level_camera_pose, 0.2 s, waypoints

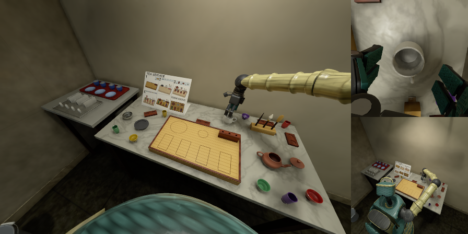R 404 545 663, 0 100 0, 65 0 76, 92. Base. Camera 655, 0 67 74, 100 0 0
R601636416500600500565500576092 B500500500

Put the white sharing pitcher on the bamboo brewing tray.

R601639415501600500563500577092
